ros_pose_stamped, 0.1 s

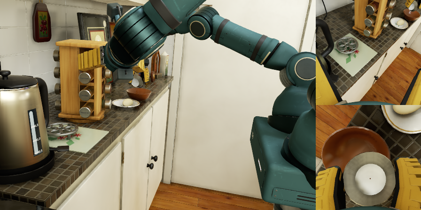R 685 -428 98, 5 -1 -100, 68 74 3, 59. L 557 207 267, 55 -72 -42, -80 -59 -3, 87. Camera 314 805 372, 20 -94 -29, -97 -23 7
right_pose: {position: {x: 0.6853, y: -0.4277, z: 0.0983}, orientation: {x: 0.363, y: 0.931, z: 0.003, w: 0.028}}
right_gripper: {position: 0.0592}
left_pose: {position: {x: 0.5570, y: 0.2073, z: 0.2673}, orientation: {x: 0.748, y: -0.387, z: 0.487, w: 0.230}}
left_gripper: {position: 0.0870}

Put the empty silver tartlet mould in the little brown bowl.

right_pose: {position: {x: 0.6815, y: -0.4444, z: 0.0923}, orientation: {x: 0.380, y: 0.924, z: 0.017, w: -0.029}}
right_gripper: {position: 0.0554}
left_pose: {position: {x: 0.5570, y: 0.2072, z: 0.2672}, orientation: {x: 0.748, y: -0.387, z: 0.487, w: 0.230}}
left_gripper: {position: 0.0871}
